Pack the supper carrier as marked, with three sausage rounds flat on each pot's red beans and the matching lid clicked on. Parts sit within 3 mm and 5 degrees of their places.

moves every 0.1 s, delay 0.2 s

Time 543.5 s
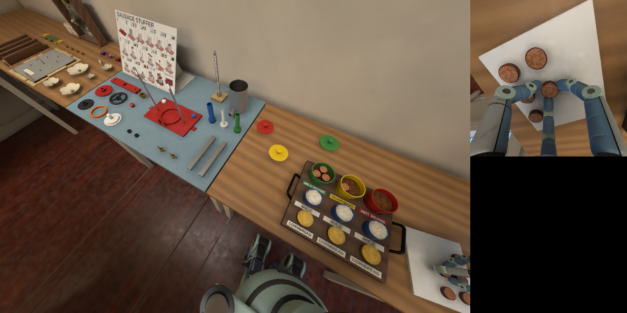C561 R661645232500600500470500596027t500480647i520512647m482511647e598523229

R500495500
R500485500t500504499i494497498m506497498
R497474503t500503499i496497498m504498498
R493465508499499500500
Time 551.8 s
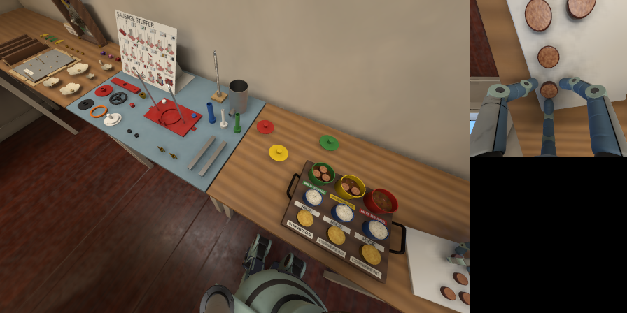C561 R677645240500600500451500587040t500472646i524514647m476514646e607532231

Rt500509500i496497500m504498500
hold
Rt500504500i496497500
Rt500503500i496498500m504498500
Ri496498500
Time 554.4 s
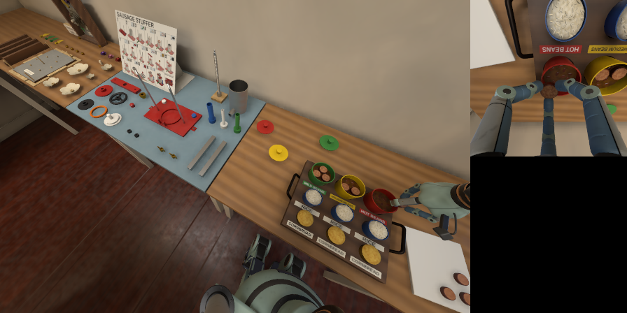C561 R630625282508599513451493587025t500481646i518510646m481511646e570510235

R465500531504500499500
R468500527503500499500
R475500522502500499500
R483500515
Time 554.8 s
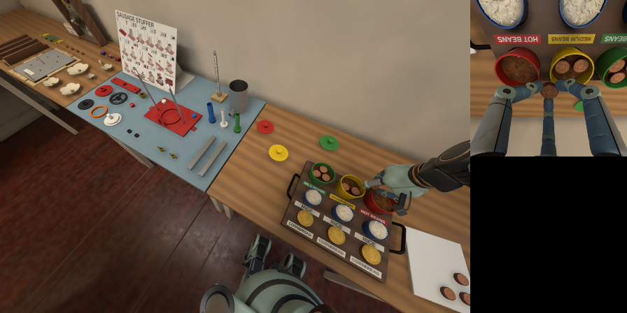C561 R614625296511598518451490587025t500481646i518510646m481511646e563508236

R490500509501500500500
hold
hold
R500500500
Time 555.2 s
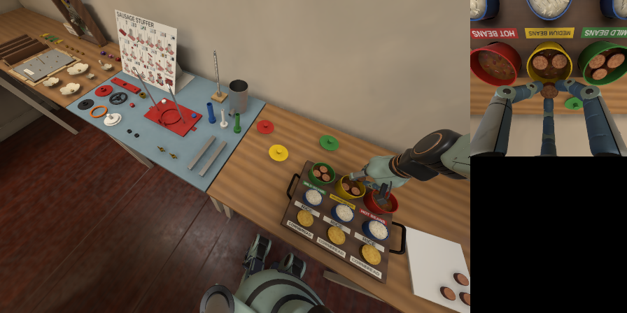C561 R608625302512597519451489587025t500481646i518510646m481511646e561508236

hold
R500503500
R500508500500499500500
R499513500
R499515500
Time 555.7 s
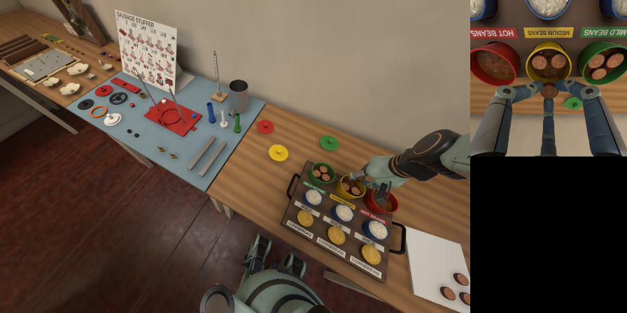C561 R608625302512597519451488586025t500481646i518510646m481511646e561508237

R500513500
R500509500
R500505500
hold
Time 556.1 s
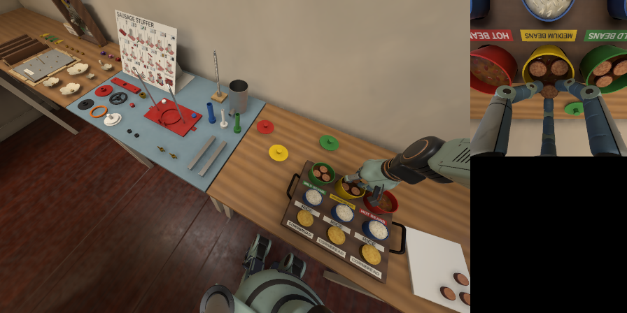C561 R608631302511597519450489586025t500481646i518510646m481511646e563509240

hold
hold
Rt500502499i497498498m503498498
Rt500501500i499500500m501500500
Rt500498500i502501500m498501500
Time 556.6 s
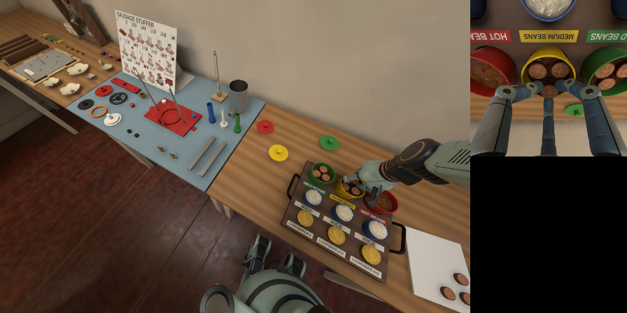C561 R608632302511597520450489586025t500481646i518510646m481511646e564510240

Rt500496500i504502500m496502500
Rt500493500i505503500m495503500
Rt500494500
Rm498501500
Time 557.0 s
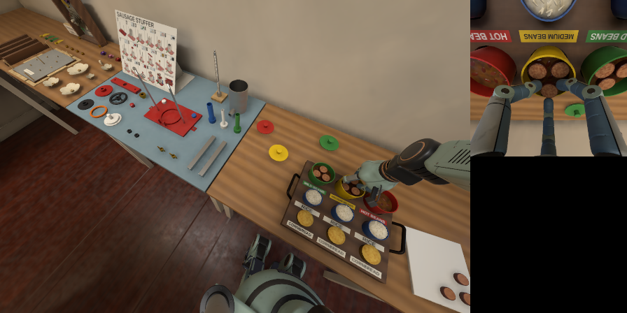C561 R608632302511597520450489586031t500478646i521512646m479512646e564510240

Rt500498500
R500498500
R500493500
R500489500
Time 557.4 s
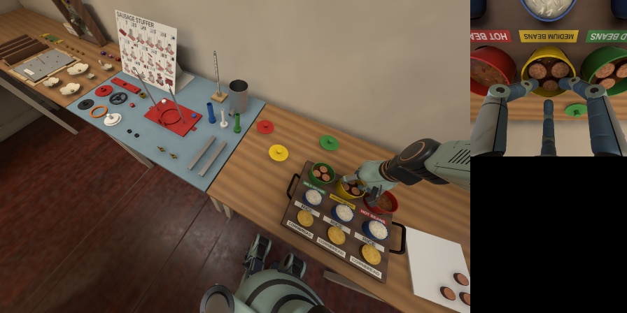C561 R608632302511597520450489586039t500473646i524514646m476514646e564510240

R500487500
R500489500
hold
hold
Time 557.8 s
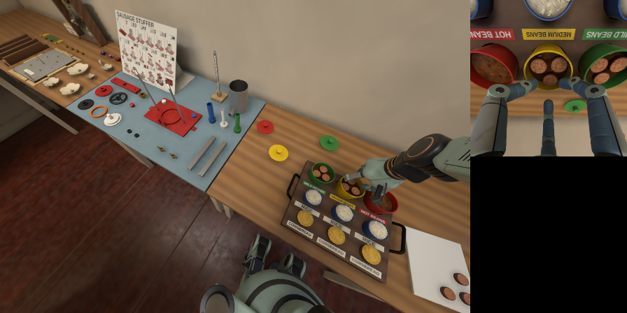C561 R608627302511597520450488586039t500472646i524514646m476514646e562509238

hold
R499500504502499506500
R497501509504499511500
R496503512506499515500
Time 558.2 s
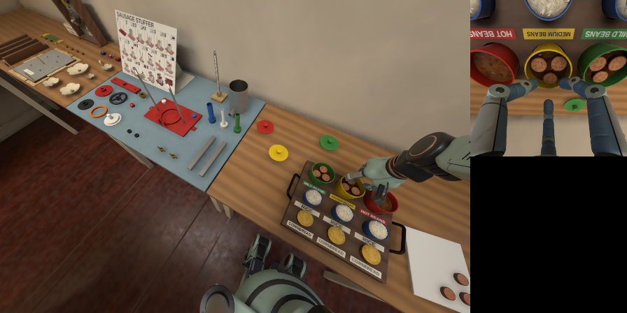C561 R607627302510597520450488586039t500472646i524514646m476514646e562508237

R496504514506498515500
R497508512505498513500
R498512508504499510500
R499511504
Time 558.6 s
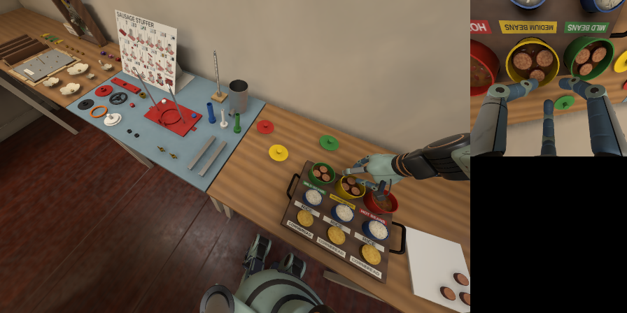C561 R605628307490596527453471583040t500472646i524514646m476514646e567511241

R499507501501500502500
R500503497
R501502495t500499501m500500501
hold
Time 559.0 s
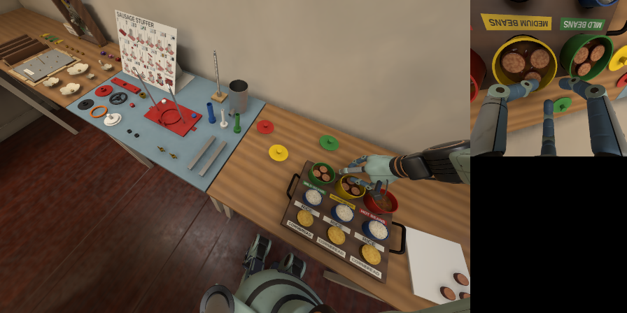C561 R605632309483594530454466582039t500474646i524514646m476514646e571514245

Rt500496502
hold
R500500500t500495502
R500494499t500495502
R500489499t500495502
R500487500t500499500
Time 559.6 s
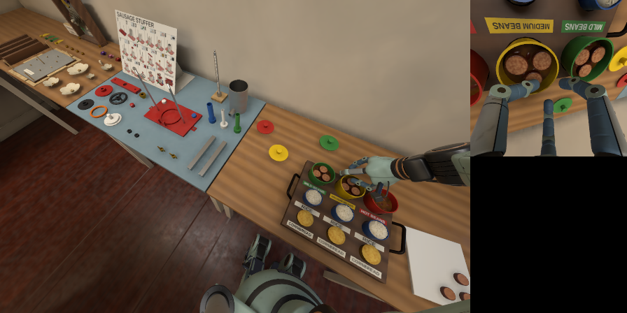C561 R605631308483594530454466582038t500474646i524514646m476514647e571514244

R500488500t500501499
R500493500t500502499
hold
hold
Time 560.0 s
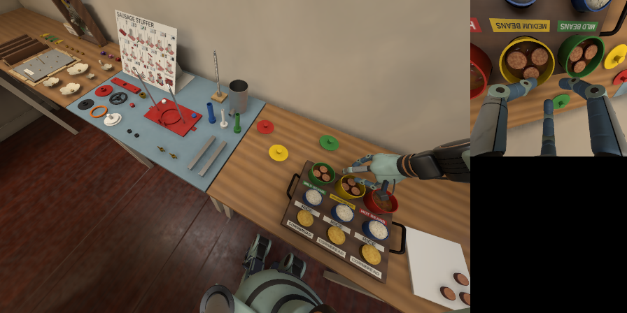C561 R605626308483594530454466582041t500471647i524514646m476514647e569512242

hold
R505500492499500499500
R511500482
R516500472498500499500
R521500464496500498500
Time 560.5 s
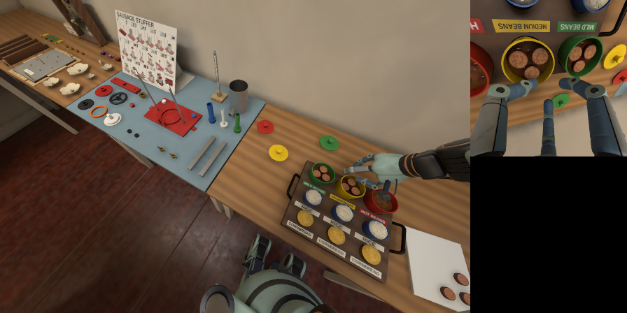C561 R606626306484594529454466582040t500472647i524514646m476514647e569512241

R524500460495500497500
R524500458495500497500
R525500456495500497500
R525500458495500497500
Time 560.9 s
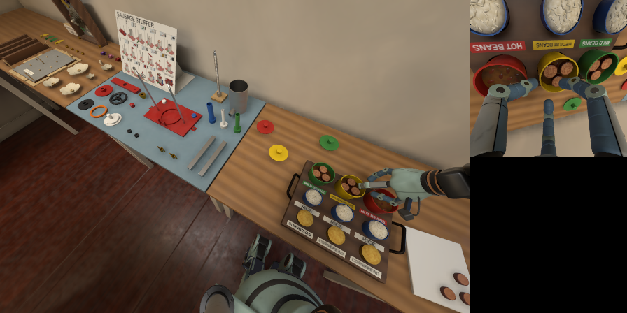C561 R614626292486596525453471584040t500472647i524514646m476514647e569510237

R525500457495500497500
R525500457495500498500
R525500457495500498500
R526500457495499497500
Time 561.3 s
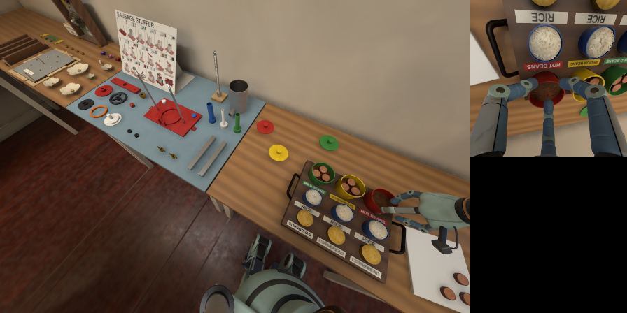C561 R625626273490598519452479585040t500472647i524514646m476514647e571509233

R526501457495499497500
R525501457495500497500
R525502457495500497500
R525502457495500497500
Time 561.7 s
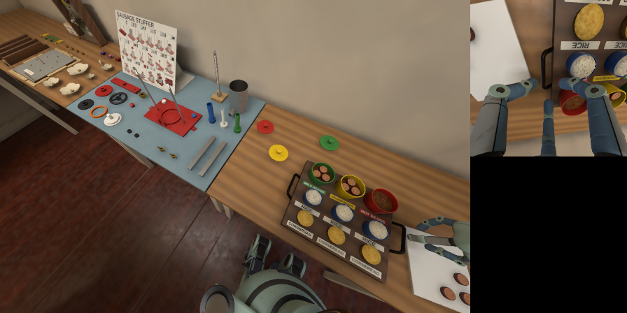C561 R638626251493599512451486586040t500472647i524514646m476514647e576510229

R526504457495500497500
R525506457495500497500
R522508463495500497500
R518510470496500498500
